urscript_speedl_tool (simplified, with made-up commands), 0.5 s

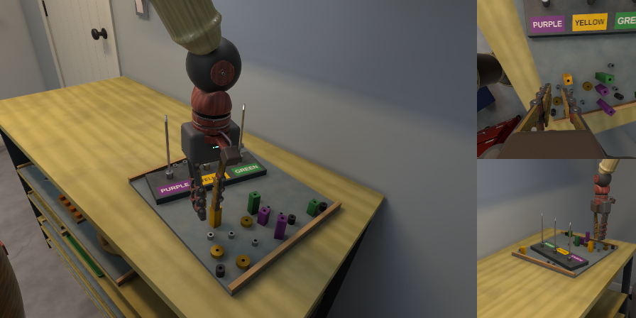R -32 394 433, -1 100 1, 87 1 49, 23. Base. Camera 496, 4 54 84, 100 -8 0

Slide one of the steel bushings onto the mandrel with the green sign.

speedl(in_tool([-0.017, 0.004, 0.068, 0.00, 0.00, 0.00]), a=5)
rq_move(211)
set_base([0.000, 0.000, 0.000])
